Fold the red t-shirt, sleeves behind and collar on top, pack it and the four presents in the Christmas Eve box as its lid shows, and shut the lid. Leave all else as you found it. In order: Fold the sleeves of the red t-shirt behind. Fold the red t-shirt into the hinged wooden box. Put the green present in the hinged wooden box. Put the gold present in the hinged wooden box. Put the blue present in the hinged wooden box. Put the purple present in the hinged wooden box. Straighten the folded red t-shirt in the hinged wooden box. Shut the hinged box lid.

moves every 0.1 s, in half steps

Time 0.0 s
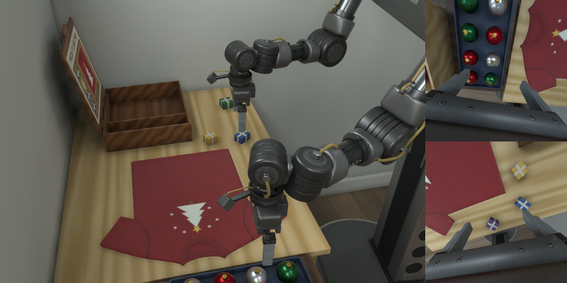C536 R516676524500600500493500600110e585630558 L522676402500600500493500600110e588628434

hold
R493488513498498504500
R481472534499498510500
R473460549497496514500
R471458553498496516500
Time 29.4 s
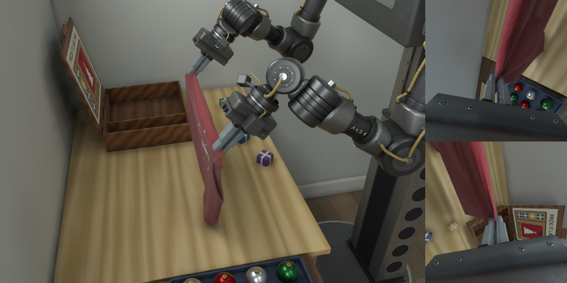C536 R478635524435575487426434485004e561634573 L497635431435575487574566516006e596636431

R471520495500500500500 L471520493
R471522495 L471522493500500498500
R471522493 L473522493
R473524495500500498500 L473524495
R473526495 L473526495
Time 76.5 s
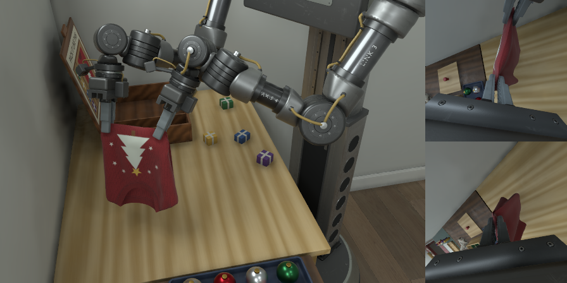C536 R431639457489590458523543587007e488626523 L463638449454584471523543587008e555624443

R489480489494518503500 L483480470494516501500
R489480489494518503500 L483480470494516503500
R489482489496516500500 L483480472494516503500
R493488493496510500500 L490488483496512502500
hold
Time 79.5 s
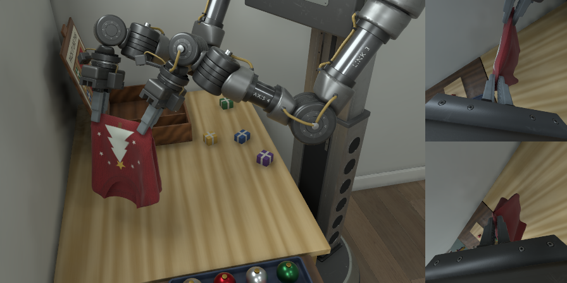C536 R424635465479588457539547579007e485625528 L453634450447582477539547579008e550623445

R498500504 L498498504 B500500450
B500500443
L500498502 B500500436
R500498502 L500500502 B500500431
B500500425
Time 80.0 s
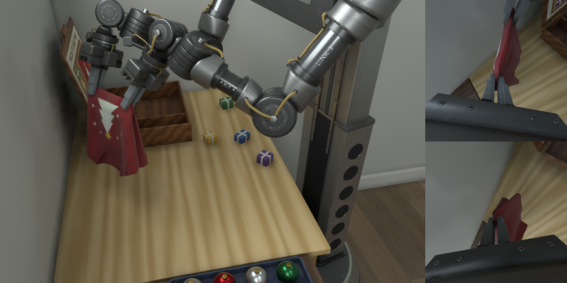C536 R413635501470588463556547568007e488625547 L439634481443582490556547568007e532623452

R500500502500502500500 B500500422
R500500502 B500500419
B500500420
B500500421
B500500423
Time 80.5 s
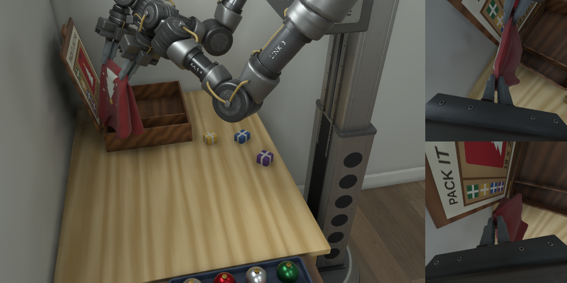C536 R413635550460588474574547548007e497625572 L431634523443582508574547548007e512623467

B500500428
B500500431
B500500436
B500500444
R502500498 B500500453
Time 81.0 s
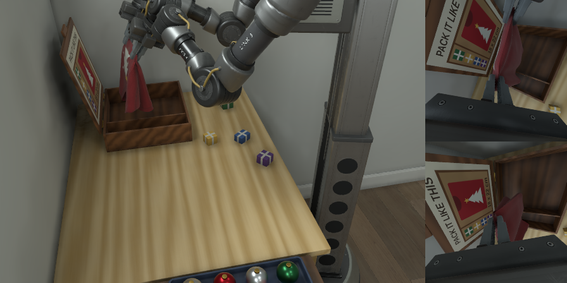C536 R423635587455588484583547529007e510625589 L434634556446582521583547529007e499623484

B500500461
R500498496 L500498496 B500500471
R498498496 B500500482
L500500496 B500500492
R500500496
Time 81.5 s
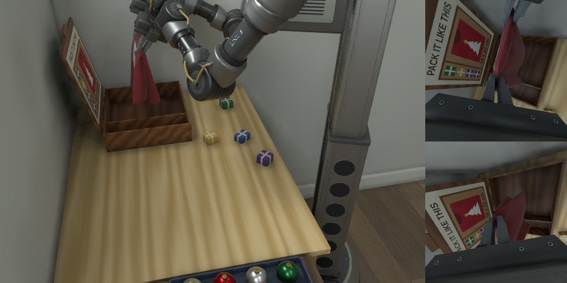C536 R428635598454588488585547522007e516625594 L436634567448582525585547522007e495623491

hold
hold
R500500502500498500500
R500500502
hold
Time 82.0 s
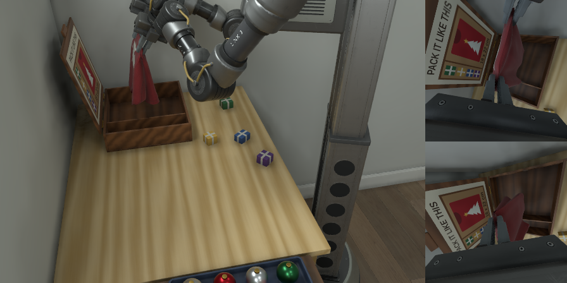C536 R427635598454588487585547523007e516625594 L436634566448582525585547523007e495623491

hold
hold
hold
hold
hold
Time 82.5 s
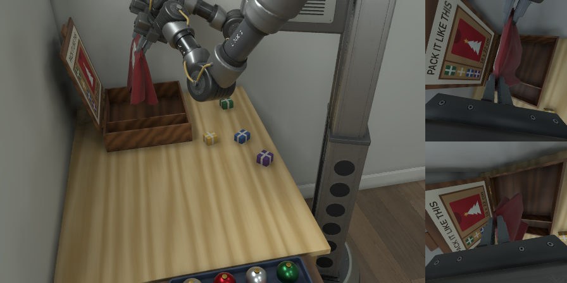C536 R427635598454588487585547523007e516625594 L436634566448582525585547523007e495623491

hold
hold
hold
hold
hold
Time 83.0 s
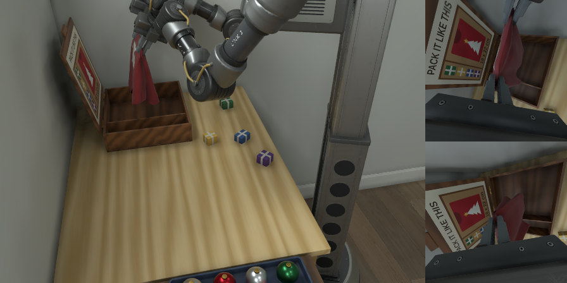C536 R427635598454588487585547523007e516625594 L436634566448582525585547523007e495623491

hold
hold
hold
hold
hold
hold
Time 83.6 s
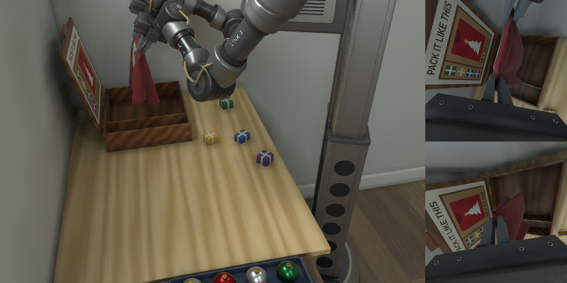C536 R427635598454588487585547523007e516625594 L436634566448582525585547523007e495623491

hold
hold
hold
hold
hold
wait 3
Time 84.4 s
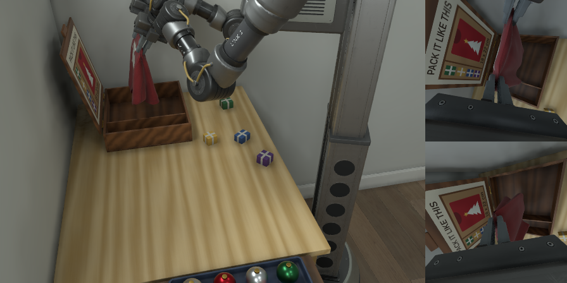C536 R427635598454588487585547523007e516625594 L436634566448582525585547523007e495623491

R481504508500502500500 L479504506500502500500
R461506514500504502500 L457506512500504502500
R451508517500504502500 L447508515
R451508517500504502500 L447508515498504502500
R453508517498504502500 L449508517
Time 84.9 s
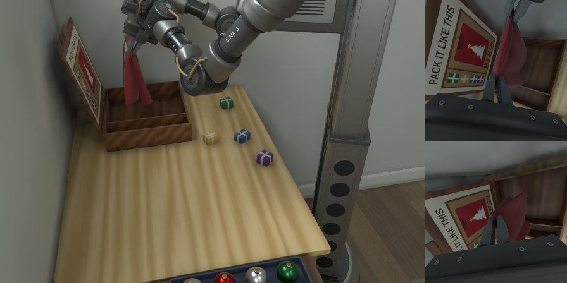C536 R418636601453588488585548521007e510620591 L426635569448581526585548520007e490619493

R456506518500504502500 L451508515500504502500
R459508514500504504500 L455508514
R463512512500504502500 L459512512500504502500
R471518507500504502500 L469518507
R477522506 L476522502
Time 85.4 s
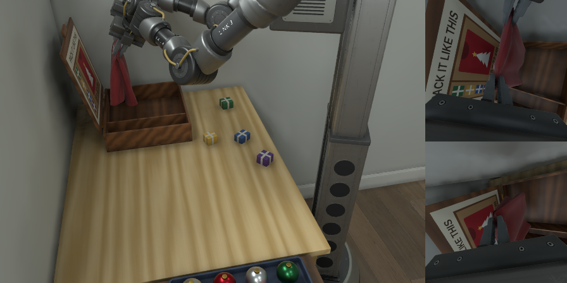C536 R408640605451587490585550518007e503614587 L414639573448581527585549518007e483614495

R484526502 L484526500500500502500
R488526497 L488528497
R488528497 L487530495
R486530497 L485528495
R481528496 L481528496
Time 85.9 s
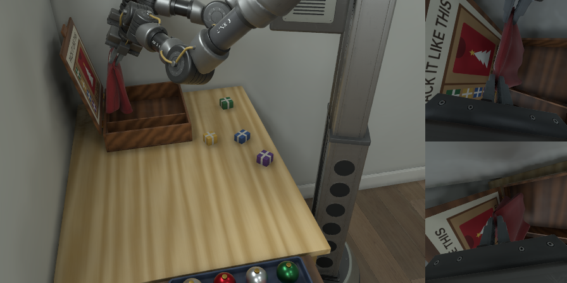C536 R403647605451587490585550518007e501612584 L410646572447580527585550518007e482613494

R477526494 L475526494
R473522495 L473524495
R471522493 L471522495
R469522493 L471522493
R471520495 L473520493
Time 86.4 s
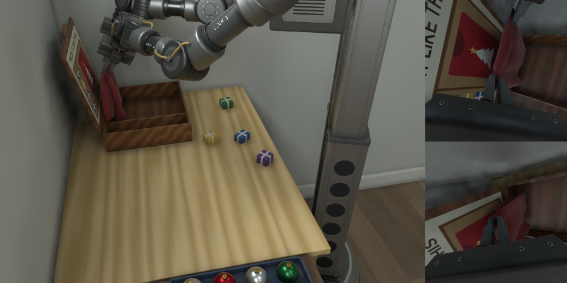C536 R396654603451587490585550518007e496607584 L403653571447580527585550518007e479610494

R484512498 L483512496
hold
hold
hold
hold
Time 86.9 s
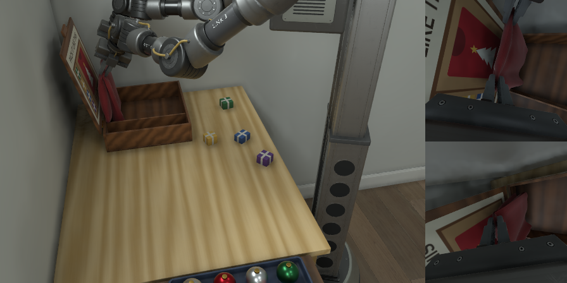C536 R394656603451587490585550518007e494605585 L401655570447580527585550518007e478609495

hold
hold
hold
hold
hold
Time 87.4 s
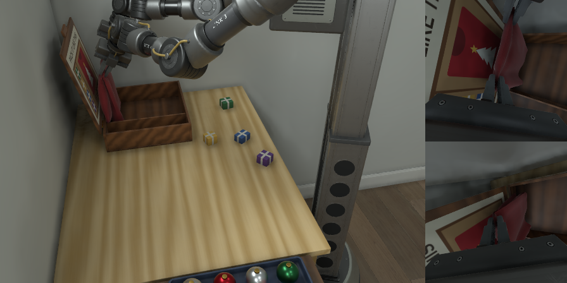C536 R394656603451587490585550518007e494605585 L401655570447580527585550518007e478609495

hold
hold
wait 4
Re503504508
Re508514519
Re513520529
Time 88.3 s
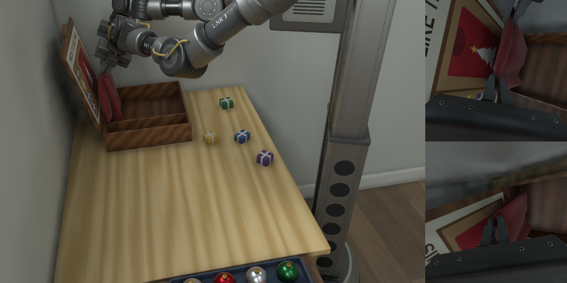C536 R394656603451587490585550518007e495606587 L401655570447580527585550518007e478609495

Re513518531
Re509514533
Re508510535
R500500500e506508536
R500506500e503504528 L500504500
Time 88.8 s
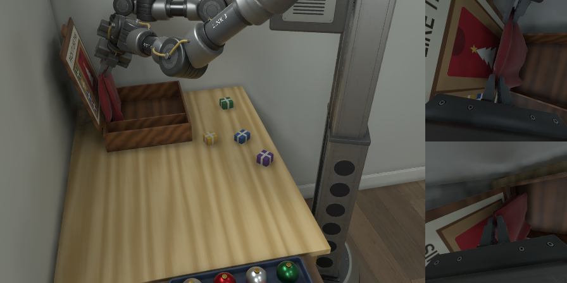C536 R394656603451587490585550518007e498609596 L401655570447580527585550518007e478609495

R502514500 L502512500
R504516500 L504518502
R508516501 L508518501
R514514503 L514514503
R521512506 L520512504
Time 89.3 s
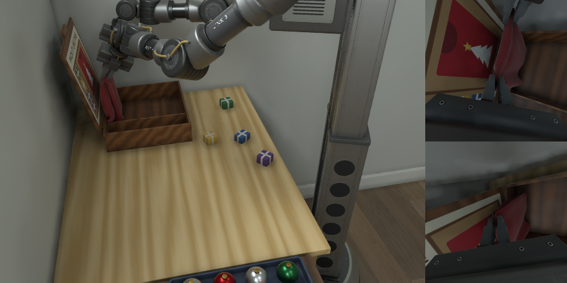C536 R396660603451587490585550518007e500611597 L402659571447580527585550518007e479610495

R525508508498500502500 L525510506
R529508505 L529508505500500502500
R531508505 L531508505
R531510505500500502500 L533508507500500502500
R531512505 L531510507
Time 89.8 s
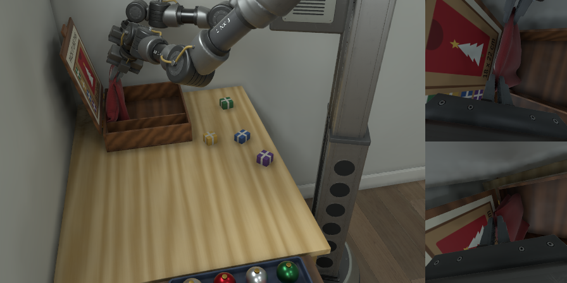C536 R403662605450586489584551517007e507618596 L410661572446580527584551518007e482614493

R529514505500500502500 L529514505498502502500
R527514505 L527514505
R527516505 L527516505500500502500
R527516505498500502500 L527516505500500502500
R527516505 L527516505
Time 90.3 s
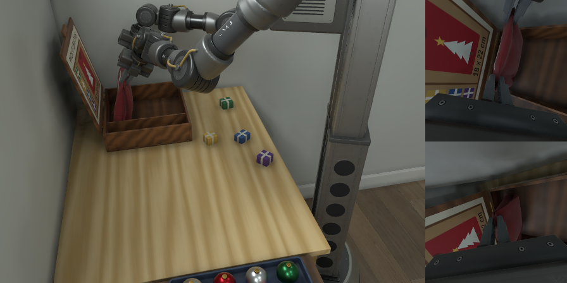C536 R410666606449585489583553517007e514623594 L417665574445579527583553517007e485617491

R527516505 L527516505498500502500
R527516505500500502500 L527518505
R527518505 L527516505500500502500
R527518505500500502500 L527516505500500502500
R519510504 L520512504
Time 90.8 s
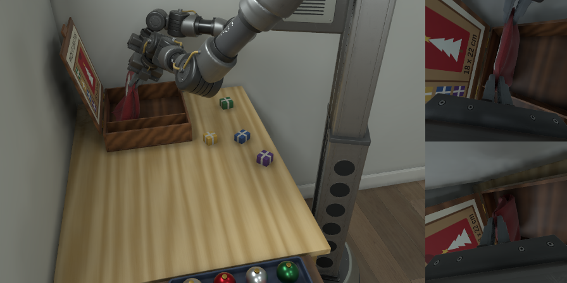C536 R417671608447584489582554517007e521627592 L424670575443578527582554517007e488619490

R508504501
hold
hold
R500500500
hold
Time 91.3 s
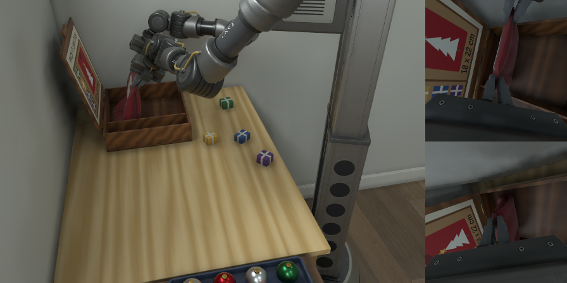C536 R418671608447584489582554517007e522628592 L425671575443578526582554517007e488619490

hold
R506504501 L506504501
R514512503 L514512503
R519516504498502502500 L520518504500500502500
R520518504 L520518504
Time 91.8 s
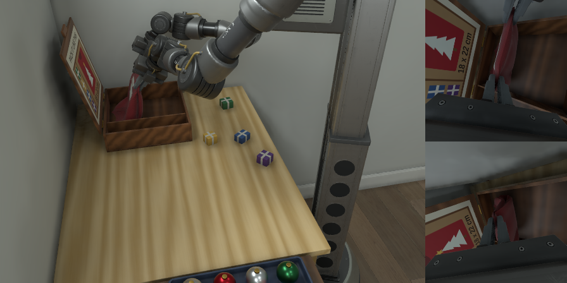C536 R421673608446584489582555517007e524629591 L428673576443578527582555517007e489620490

R522520504 L520518504
R520518504 L522518504
R520518504e520510504 L522518504
R520518504500500502500 L520518504500500502500
R520518504 L520518504
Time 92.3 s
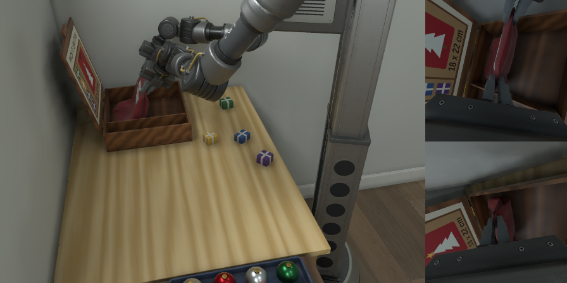C536 R426678609446583489582555517007e529632591 L433678577442577527582555517007e491621491

R522520504 L520518504
R520520504 L520520504
R520520504 L519520504498500502500
R520522504 L520522504
R519520504500500502500 L520522504
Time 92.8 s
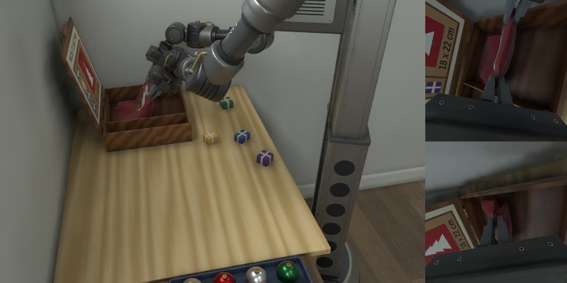C536 R432684610445583489581556517007e534634591 L438683578441576526581557517007e494622492

R519522504 L520522502
R520522504 L519520504
R518520502 L519520504
R518522502498500502500 L519522504500500502500
R520522504 L520522504
